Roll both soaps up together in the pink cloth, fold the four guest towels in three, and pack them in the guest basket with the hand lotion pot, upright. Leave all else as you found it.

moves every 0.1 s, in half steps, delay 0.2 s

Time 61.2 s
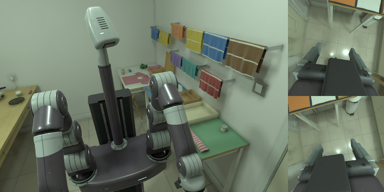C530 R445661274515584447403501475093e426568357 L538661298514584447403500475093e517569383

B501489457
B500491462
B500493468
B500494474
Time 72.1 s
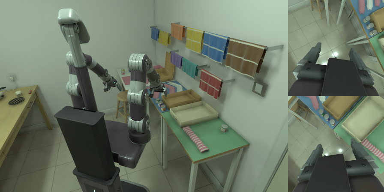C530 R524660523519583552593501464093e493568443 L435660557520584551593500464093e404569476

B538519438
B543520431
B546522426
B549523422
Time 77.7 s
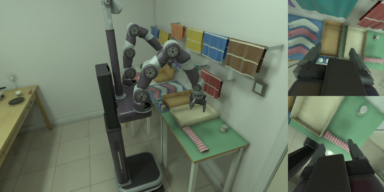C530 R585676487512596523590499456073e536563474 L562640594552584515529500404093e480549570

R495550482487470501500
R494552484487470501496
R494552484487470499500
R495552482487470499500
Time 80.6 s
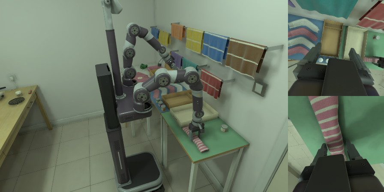C530 R582729475500600500596500529063e565604475 L562640594552584515529500404093e480549570

R497504501
hold
R498498499
hold
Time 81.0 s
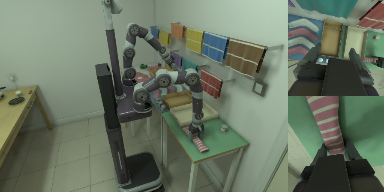C530 R583731475500600500596500529063e565606475 L562640594552584515529500404093e480549570

hold
R498498499500500500468
hold
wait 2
R499498502500500500490
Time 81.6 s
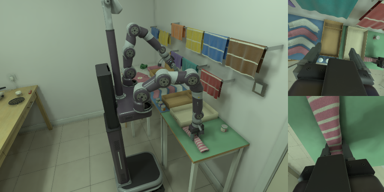C530 R583731474500600500596500530038e565606475 L562640594552584515529500404093e480549570

R499498502500500500490
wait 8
R498492499
R498486499
R499480502
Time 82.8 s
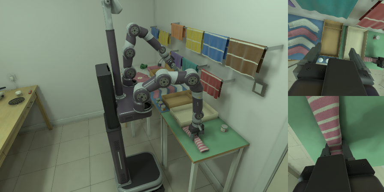C530 R583731475500600500596500530038e565605475 L562640594552584515529500404093e480549570

R499474502
R500470500
R500470500
R499474502
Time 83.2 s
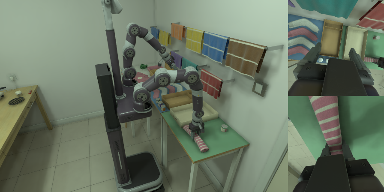C530 R583727475500600500596500530038e565602475 L562640594552584515529500404093e480549570

R499478502
R500484500
R500488500
R498492499
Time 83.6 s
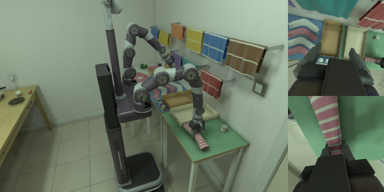C530 R583722475500600500596500530038e563598475 L562640594552584515529500404093e480549570

hold
hold
hold
hold
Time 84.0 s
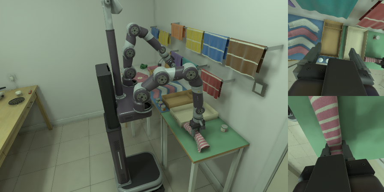C530 R583721475500600500596500529038e562597475 L562640594552584515529500404093e480549570

hold
hold
hold
hold
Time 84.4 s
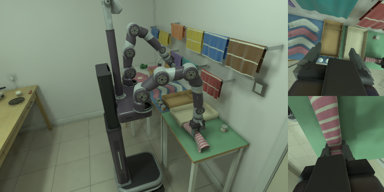C530 R583721475500600500596500529038e562597475 L562640594552584515529500404093e480549570

R501482503500504500500
R502466505500508500500
R505450509500510500500
R506442511500514500500
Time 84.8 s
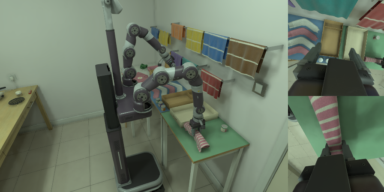C530 R584718475500600500596500527038e561594475 L562640594552584515529500404093e480549570

R508446517500516500500
R510456517500516500500
R511472520500520500500
R511482525500524500500
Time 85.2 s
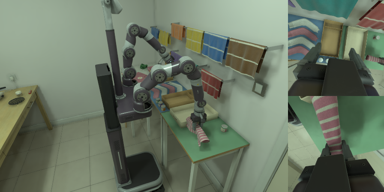C530 R586708478500600500599500516038e557586478 L562640594552584515529500404093e480549570

R510486531502526501500
R511486535502526501500
R511488540500526500500
R511490544501528498500
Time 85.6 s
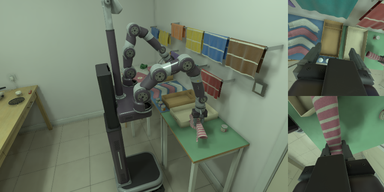C530 R588705483500600500600500500038e557585480 L562640594552584516529500404093e480549570

R510490548501528498500
R509490550502526501500
R511492551502526501500
R511492551503526499500
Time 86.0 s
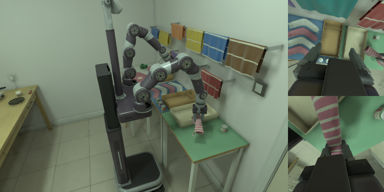C530 R591703493500600499598500479038e556585486 L562640595552584516529500404093e480549570

R508492552501526498500
R506494551500526500500
R506496551502528501500
R507496549503528499500
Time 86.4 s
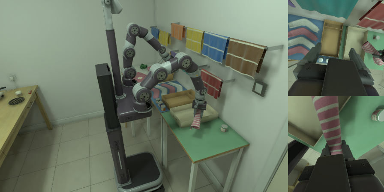C530 R593702504500600499592499460038e556586493 L562640595552584516529500404093e480549570

R506496546501526498500
R504496541500526500500
R506496542502526501500
R503500543502526501500
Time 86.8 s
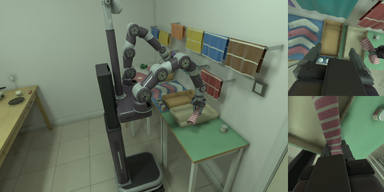C530 R595702514500600499582499442038e555588499 L562640595552584515529500404093e480549570

R503502543503526499500
R503502543501528498500
R503502543501528498500
R503502543502526501500
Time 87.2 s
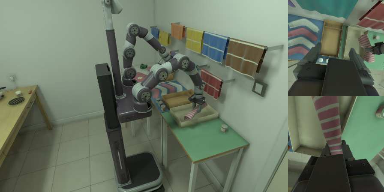C530 R596703523500600500569500427038e555591504 L562640595552584515529500404093e480549570

R502504540502526501500
R501506538501526498500
R502508536501526498500
R498510534502526501500
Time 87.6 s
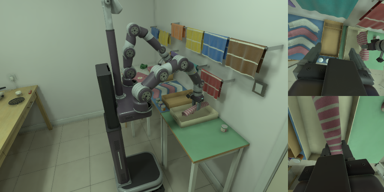C530 R597704533500600499550499414038e555596510 L562640595552584515529500404093e480549570

R498512530502524501500
R497518527501520498500
R495528522501514498500
R495534517501510498500
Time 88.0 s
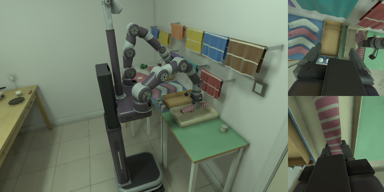C530 R597708540500600499534499406038e555601515 L562640595552584515529500404093e480549570

R497532512
R497522507502502501500
R498510504502502501500
hold
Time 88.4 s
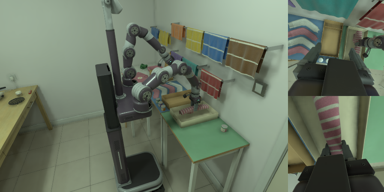C530 R597714543500600500530500404038e556607517 L562640595552584515529500404093e480549570

hold
hold
hold
hold
R499496497
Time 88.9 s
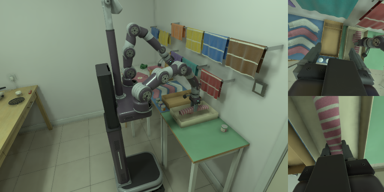C530 R597715543500600500529500404038e556607517 L562640595552584515529500404093e480549570

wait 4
R497502501
R496508505
R496514509
R494516513
R493516516
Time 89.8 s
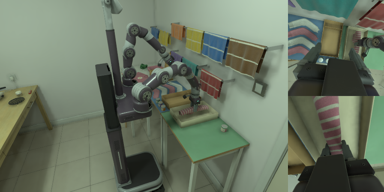C530 R596716544500600500529500404038e556608517 L562640595552584515529500404093e480549570

R492514518
R491512520
R490512522
R492512523
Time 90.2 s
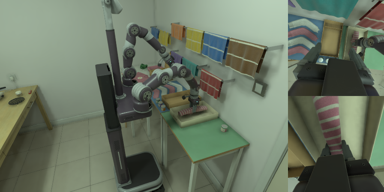C530 R595720547500600500529500404038e555612520 L562640595552584515529500404093e480549570

R493512521
R491514520
R491516520
R492514518
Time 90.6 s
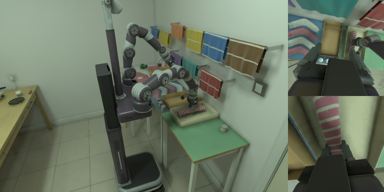C530 R594724553500600500529500404038e554617523 L562640595552584515529500404093e480549570

R494512515
R495512511
R496510509
R497508507
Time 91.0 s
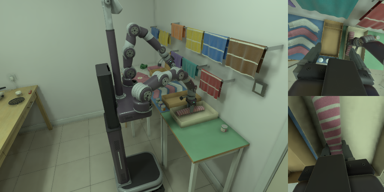C530 R592727556500600500529500404038e553621525 L562640595552584515529500404093e480549570

R498506504
R497504501
hold
hold
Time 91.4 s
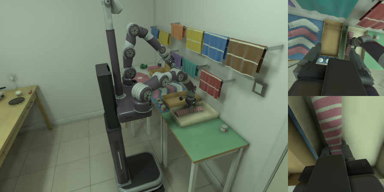C530 R592729558500600500529500404038e553624526 L562640595552584515529500404093e480549570

R498498499
hold
hold
hold
hold
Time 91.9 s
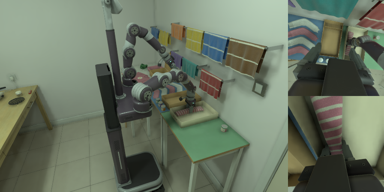C530 R592730558500600500529500404038e553624526 L562640595552584515529500404093e480549570

R499498497
hold
R498500499
R498500499
R498500499
R499500497
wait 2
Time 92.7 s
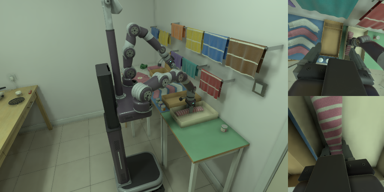C530 R592730558500600500529500404038e553625526 L562640595552584515529500404093e480549570

hold
hold
hold
R498500499500500500510
R498500499500500500509
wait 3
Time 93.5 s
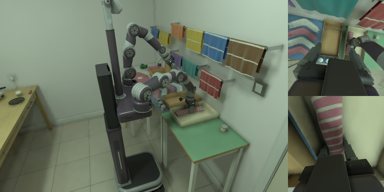C530 R592731558500600500529500404047e553625526 L562640595552584515529500404093e480549570

hold
R499490497
R499482497
R498472499
R496466498
R498458499500498500500
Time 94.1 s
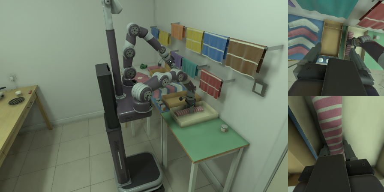C530 R592729558500600500529500404047e553623526 L562640595552584515529500404093e480549570

R499454497501500498503
R501450494502510496500
R504448491501520494500
R507444484499526493503
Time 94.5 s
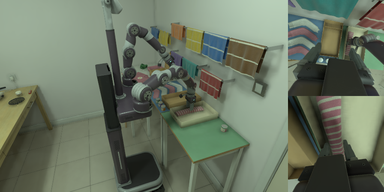C530 R592720558501600500528500404050e552613525 L562641595552584515529500404093e480549570

R510440478500530491506
R515434472501530492500
R517432466501528492503
R519436462500526491500
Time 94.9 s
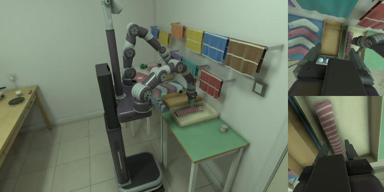C530 R594709555507600500512499401056e550604523 L562641595552584515529500404093e480549570

R515442465499524493500
R512452473500518496500
R509466480499512497500
R505482489499506497500
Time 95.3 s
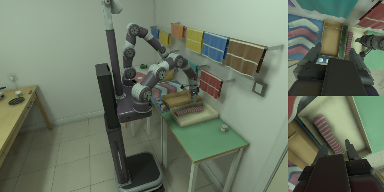C530 R597696548513599499492500400059e548592518 L562640595552584515529500404093e480549570

hold
hold
hold
B497498500
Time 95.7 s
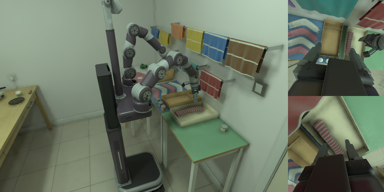C530 R599692546514599498487500401059e548589516 L562640595552584515529500404093e480549570

R497498497 B487491500
B473483501
B462476502
R491492490 B457473502
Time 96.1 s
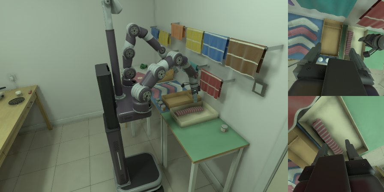C530 R596692542514599497487499401059e543589511 L559641591552584515529499404093e475549565

B460474501
B468479501
B480487501
hold
